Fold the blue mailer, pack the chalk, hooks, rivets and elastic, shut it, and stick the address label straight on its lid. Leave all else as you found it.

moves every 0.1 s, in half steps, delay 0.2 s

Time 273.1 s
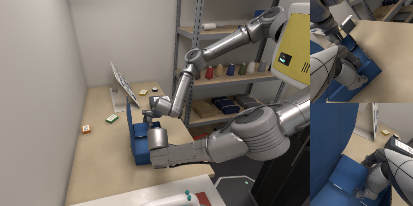C531 R488665448479597489475506597050t513517634i525583635m507583635r489581631e559575487 L503665396493600500500500400003t517461634i525441636m505443634r489445631e563571329

Rt500507499i500498500m500498500r500499500 Lt505461480
Rt500507500i500498500m500498500 Lt505461480
Rt500507500m500498500r500499500 L501498502t505461480
Rt500507499i500498500m500498500r500499500 Lt505461480
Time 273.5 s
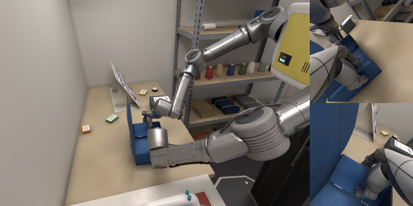C531 R488665448479597490475504597045t514520634i525580635m507580635r489580631e559575486 L503665396493600500500500400003t517461634i525441636m505443634r489445631e563571329

Rt500507499i500496500m500498500 Lt505461480
Rt500506499m500498500r500499500 Lt505461480
R504498498t500506500m500497500 Lt505461480
R503500501t500507499i499495499r500499500 Lt505461480
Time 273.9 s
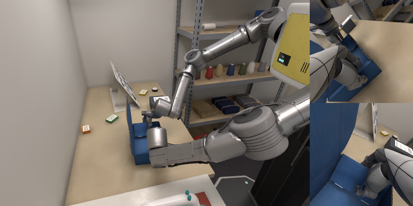C531 R487665449479597490475504597041t514522634i525580635m507579635r489579631e559575486 L503664396493600500500500400003t517461634i525441636m505443634r489445631e563571329

R502506506503500501500t500509499i499493499m500496499r500499500 Lt505461480
R501508508504500500500t500510498i499493499m500495499r500498500 Lt505461480
R501506508504502500500t500511498i500494499 Lt505461480
R500504506505502502500t500512498i500494499m500496500r500498500 L504500498t505461480m500509495
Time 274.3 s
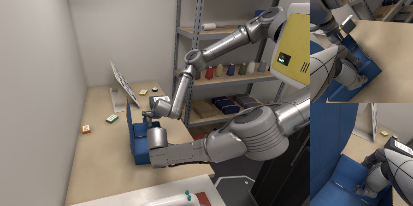C531 R487666449478597492475503597035t514525634i525577635m507576635r489578631e559575486 L503664396493600500500500400003t517461634i525441636m505443634r489445631e563571328

R500502506505502502500t500512498i500494499r500498500 Lt505461480
R500500506504500500500t499511498i499494499m500497500 Lt505461480
R500500506506500500500t499512497i499493499m500496499r500498500 Lt505461480
Rt499512497i499493499m500496499r500498499 Lt505461480
